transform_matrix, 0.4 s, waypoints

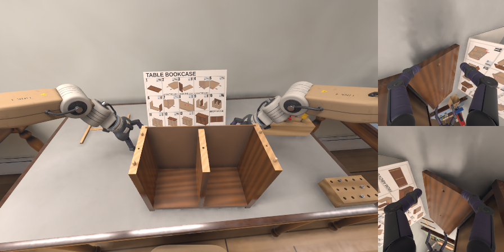R 551 -198 86, 30 36 -88, -94 -5 -34, 83, tips 0 -48 146, 0 51 147. L 541 209 86, 32 -34 -88, 94 -1 34, 83, tips 0 48 146, 0 -51 147. Base. Head 0 44. Camera 107 0 587, 72 0 -70, 0 -100 0
right matrix: 0.165 -0.940 0.299 0.551 -0.933 -0.049 0.358 -0.198 -0.321 -0.338 -0.885 0.086; gripper: 0.083; thumb: 0.000 -0.048 0.146; index: 0.000 0.051 0.147
left matrix: 0.122 0.939 0.323 0.541 0.941 -0.005 -0.340 0.209 -0.317 0.345 -0.883 0.086; gripper: 0.083; thumb: 0.000 0.048 0.146; index: 0.000 -0.051 0.147
base: 0.000 0.000 0.000
head: -0.002 0.767

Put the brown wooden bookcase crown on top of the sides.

right matrix: 0.140 -0.941 0.308 0.543 -0.925 -0.013 0.381 -0.188 -0.354 -0.339 -0.872 0.139; gripper: 0.077; thumb: 0.000 -0.048 0.147; index: 0.000 0.045 0.147
left matrix: 0.112 0.939 0.325 0.538 0.930 0.016 -0.368 0.200 -0.351 0.343 -0.871 0.141; gripper: 0.067; index: 0.000 -0.046 0.146
